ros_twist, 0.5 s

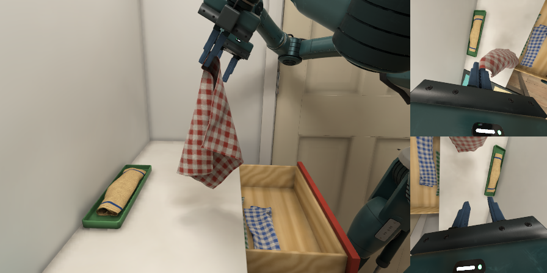R 537 -160 1122, 40 22 -89, 78 43 46, 40. L 548 67 1177, 50 -18 -85, -87 -5 -50, 2. Base. Camera 481 665 1208, 11 -94 -32, -99 -11 0

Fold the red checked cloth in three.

right_twist: {linear: {x: 0.000, y: 0.000, z: 0.000}, angular: {x: 0.00, y: 0.00, z: 0.00}}
right_gripper: {position: 0.040}
left_twist: {linear: {x: 0.000, y: 0.000, z: 0.000}, angular: {x: 0.00, y: 0.00, z: 0.00}}
left_gripper: {position: 0.000}
cmd_vel: {linear: {x: 0.000, y: 0.000}, angular: {z: 0.000}}
